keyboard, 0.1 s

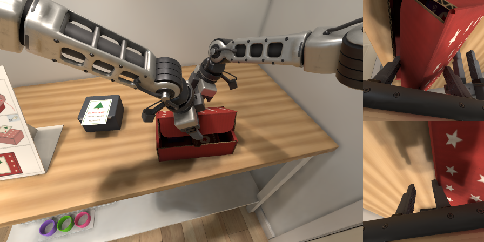R 32 414 455, -38 93 3, 11 8 -99, 33. L 42 373 335, 34 89 30, -11 -28 95, 85. Base. Head -5 48. Camera 484, 0 74 67, 100 0 0

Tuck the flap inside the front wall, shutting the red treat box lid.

L> f1 s1 k2 x2
